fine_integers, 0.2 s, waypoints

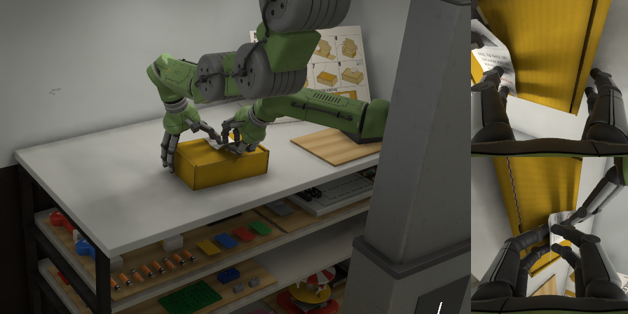R 530 0 96, 64 0 -76, 76 0 64, 0, tips 19 -5 146, 18 10 144, -18 10 145, -18 -5 145. L 604 81 52, 1 -34 -94, 1 94 -34, 126, tips 18 73 146, 18 -79 144, -18 -79 144, -18 73 147. Base. Camera -715 860 826, 73 -51 -45, -54 -84 8
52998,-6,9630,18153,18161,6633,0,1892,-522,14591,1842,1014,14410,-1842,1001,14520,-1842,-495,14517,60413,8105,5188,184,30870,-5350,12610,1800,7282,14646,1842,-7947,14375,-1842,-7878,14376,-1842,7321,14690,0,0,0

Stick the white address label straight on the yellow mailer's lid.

52889,-52,9987,18155,18183,6641,300,1891,-637,14560,1842,1314,14410,-1842,1301,14520,-1842,-616,14492,60024,8129,3784,-110,31184,-4315,12087,1794,7292,14641,1842,-5547,15175,-1842,-5678,15176,-1842,7314,14696,0,0,0
